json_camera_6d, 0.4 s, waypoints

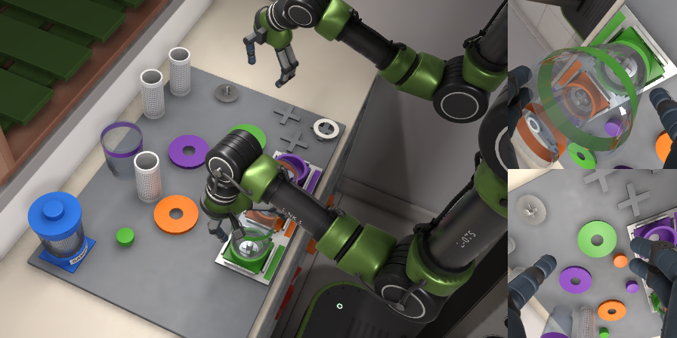R 30 -226 1294, -9 59 80, 75 57 -34, 72, tips 0 -45 145, 12 44 146, -12 44 147. L -4 109 1146, 41 44 80, -88 43 21, 116, tips 0 67 145, 12 -65 146, -12 -67 146. Base. Camera 1918, 9 -59 -80
{"right": {"position": [0.030, -0.226, 1.294], "rotation": [0.653, -0.573, 0.495, 0.752, 0.567, -0.336], "gripper": 0.072, "thumb": [0.000, -0.045, 0.145], "index": [0.012, 0.044, 0.146], "middle": [-0.012, 0.044, 0.147]}, "left": {"position": [-0.004, 0.109, 1.146], "rotation": [0.248, 0.791, -0.560, -0.879, 0.427, 0.214], "gripper": 0.116, "thumb": [0.000, 0.067, 0.145], "index": [0.012, -0.065, 0.146], "middle": [-0.012, -0.067, 0.146]}, "base": [0.000, 0.000, 0.000]}

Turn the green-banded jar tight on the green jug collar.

{"right": {"position": [0.030, -0.226, 1.294], "rotation": [0.653, -0.572, 0.496, 0.752, 0.567, -0.336], "gripper": 0.072, "thumb": [0.000, -0.045, 0.145], "index": [0.012, 0.045, 0.146], "middle": [-0.012, 0.045, 0.147]}, "left": {"position": [-0.003, 0.110, 1.146], "rotation": [0.949, 0.293, -0.115, -0.305, 0.946, -0.108], "gripper": 0.113, "thumb": [0.000, 0.066, 0.146], "index": [0.012, -0.064, 0.146], "middle": [-0.012, -0.064, 0.146]}, "base": [0.000, 0.000, 0.000]}
